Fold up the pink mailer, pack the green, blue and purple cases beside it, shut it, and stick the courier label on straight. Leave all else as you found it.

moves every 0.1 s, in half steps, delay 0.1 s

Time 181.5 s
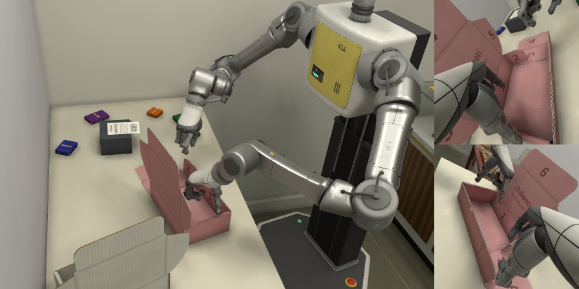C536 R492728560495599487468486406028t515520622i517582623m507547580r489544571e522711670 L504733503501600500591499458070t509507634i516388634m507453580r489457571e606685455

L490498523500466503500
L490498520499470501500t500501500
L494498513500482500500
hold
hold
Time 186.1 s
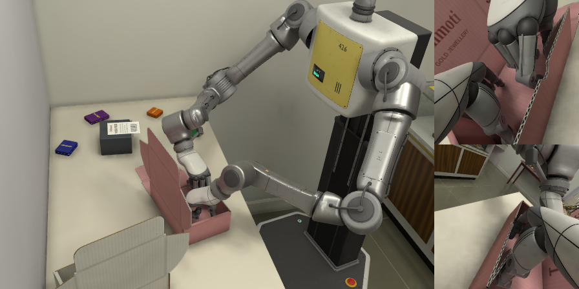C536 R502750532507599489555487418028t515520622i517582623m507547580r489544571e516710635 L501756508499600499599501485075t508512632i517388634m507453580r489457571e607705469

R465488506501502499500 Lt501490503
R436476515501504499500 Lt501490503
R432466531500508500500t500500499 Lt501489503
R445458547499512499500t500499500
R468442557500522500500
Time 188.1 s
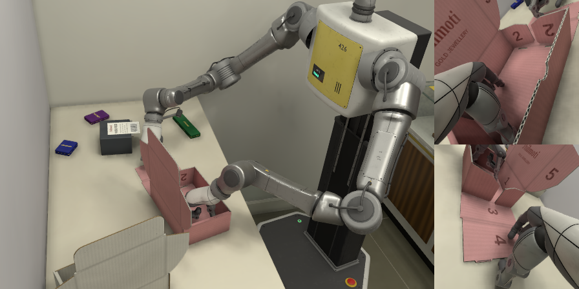C536 R461757574499599487492487401028t515520622i517582623m507547580r489544571e522712667 L501756508499600499599501485074t509511633i516388634m507453580r489457571e607705469

Li501496498
Li502496498
R501504496 Li502495498
R505504491t500499501
R508502485 Li502495498
R510502482 Li502494497
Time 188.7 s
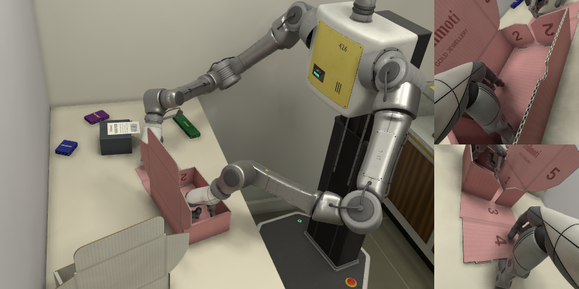C536 R461757573498599487492487401029t515520622i517582623m507547580r489544571e522712666 L501756508500600499599500485074t509510633i516387634m507453580r489457571e607705469

R510502482t500500501
Lt502485503
hold
Rt501504501 Li501493497
Rt501505501
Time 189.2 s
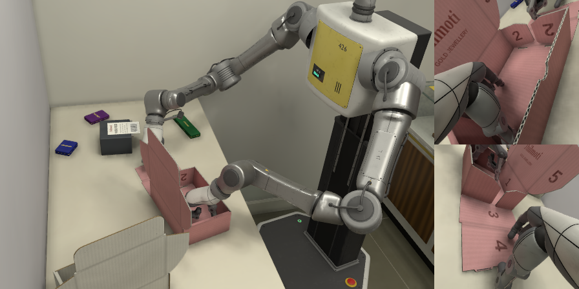C536 R462757571498599487492487401032t514516622i517582623m507547580r489544571e522712665 L501756508500600499599500485074t509511633i516387634m507453580r489457571e607704469

R505502494499502499500
R505500494t501506500 Li502493497
R505498494 Lt502484504i502492497
R505496494497500500500t501508499
R505494494 Li502492496
R505492494t502509498
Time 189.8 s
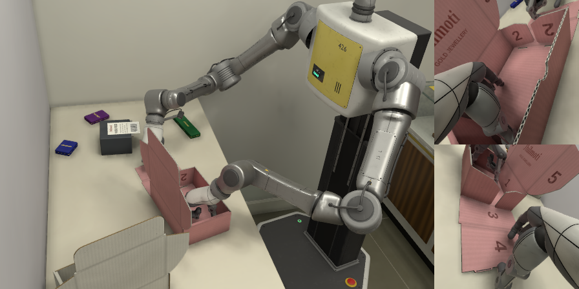C536 R462756571498599486492486401032t514516623i517582623m507547580r489544571e522712665 L501756508500600499599500485074t509511633i516386634m507453580r489457571e607704469

R505492494t502510498 Li502493497
R505492494t502510498
R505492491499500499500t502510498
R505492491t502510498
R505492491496502499500t502511498
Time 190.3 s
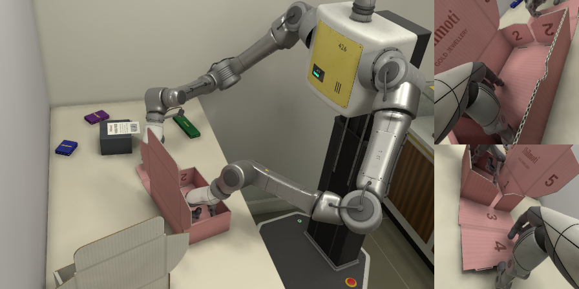C536 R462754571498599486492486401031t514517623i517582623m507547580r489544571e522712666 L501756508500600498599500485074t509510633i516386634m507453580r489457571e607704469

R505492491t502511498
R506492490
R506492490t502512498
R506492490
R506490490497500500500t502512498
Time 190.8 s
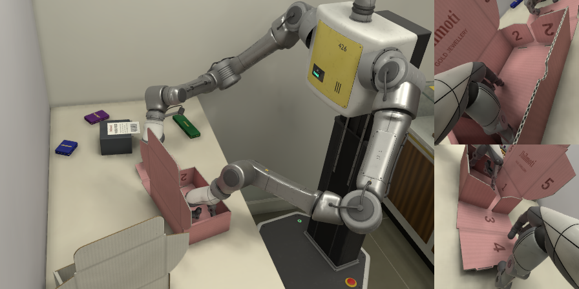C536 R462752571498599484492484402030t514518622i517582623m507547580r489544571e522712666 L501756508500600498599500485074t509510633i516387634m507453580r489457571e607704469

R508490488t502512498
R508490488t502512498
R506490487497500497500t502512498 Li502492496
R506492487t502512498
hold
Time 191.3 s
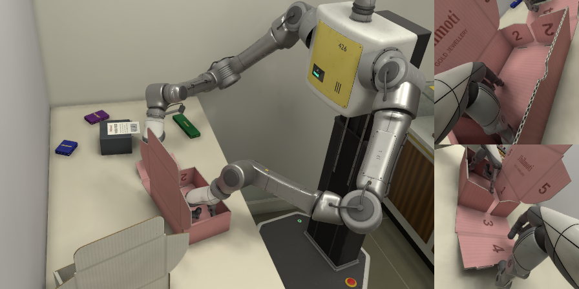C536 R463750570498599483492483402029t515519622i517582623m507547580r489544571e522711667 L501756508500600498599500485074t509510633i516386634m507453580r489457571e607704469

R506498490t502512499
hold
Rt502512499
hold
R508496485497502500500
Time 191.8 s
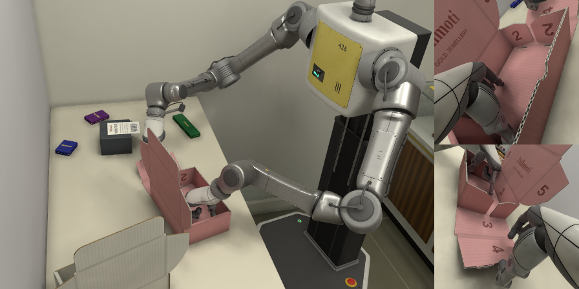C536 R463749570498598483492483402028t515520622i517582623m507547580r489544571e522711667 L501756508500600498599500485074t509510633i516386634m507453580r489457571e607704469

R509488484494502500500
R512486481
R510488480496500499500
R511488478496500499500
R509488481496500499500
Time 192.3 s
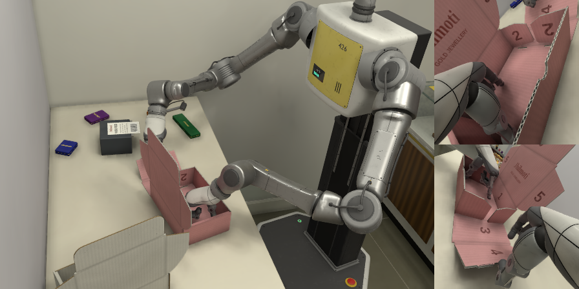C536 R464745568498598480492480402028t515520622i517582623m507547580r489544571e522711667 L501756508500600498599500485074t509510633i516386634m507453580r489457571e607704469

R498492496
R488500513500500500500
R480522525506500500500t501506500 Lt502485503
R480546528507500498500t500503500
R487558515506500500500t500500501
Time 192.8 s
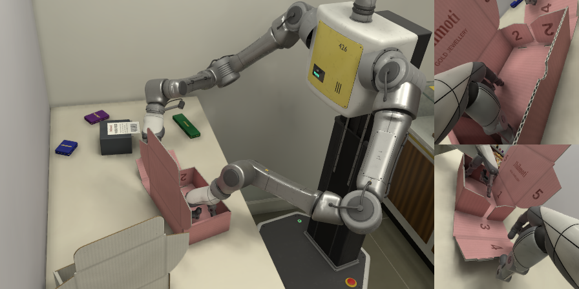C536 R462745570498598481492481402020t516528621i517582623m507547580r489544571e521710668 L501756508500600499599500485074t509510633i516386634m507453580r489457571e607704469

R499552499506500500500t500497500
R509518481503500500500t499496500e509514481 Lt502485503
R517482469497500500500t500497500e506510484
R522454466492500501500
R521436468489498501500 Li502492496
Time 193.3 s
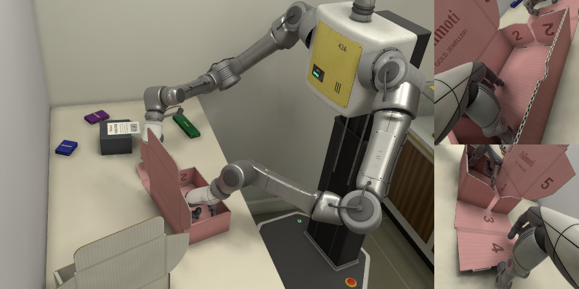C536 R462753570498599484492483402031t514517623i517582623m507547580r489544571e522712665 L501756508500600498599500485074t509511633i516386634m507453580r489457571e607704469

R523432465487498499500 Lt502484504
R523434459489498501500t502509499
R523438456490498499500
R524442452493500499500t501507499
R528448447494498500500
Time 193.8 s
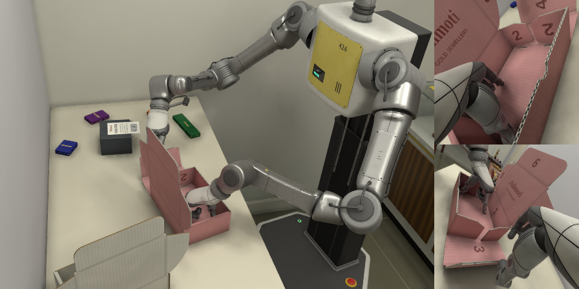C536 R468734560498596474495474404027t515521622i517582623m507547580r489544571e520711664 L501756508500600499599500485074t509509633i516386633m507453580r489457571e607704469

R529454443494498500500
R530464439494498500500t500502500 Lt502486503
R532472437496498499500t500501500
R528484444499498499500
R519492461503498500500t500499500
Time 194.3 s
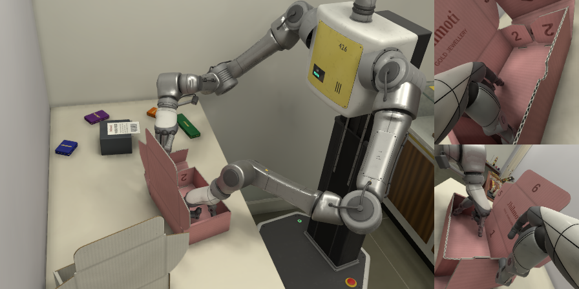C536 R476723544499595470496470405025t515523622i517582623m507547580r489544571e518711654 L501756508500600499599499485074t509510633i516386634m507453580r489457571e606704469

R492496506507498501500e491492495
R464498553511498499500t500499500
R441494576515494498500t500499500
R432490574517490499500 Lt502486503
R455494545t500499500
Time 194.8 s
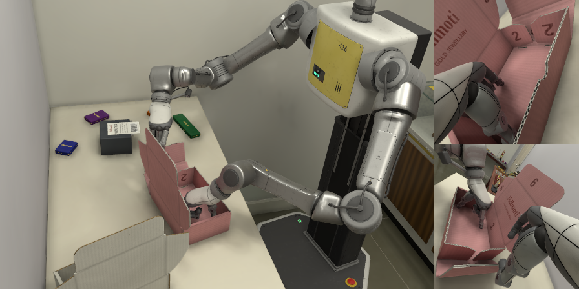C536 R469722553499598480500480402027t515521622i517582623m507547580r489544571e513706655 L501756508500600499599499485074t509510633i517386634m507453580r489457571e606704469

R484498515
hold
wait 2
Lt502487503
R499502499
R497504497 Lt501488503i501493497
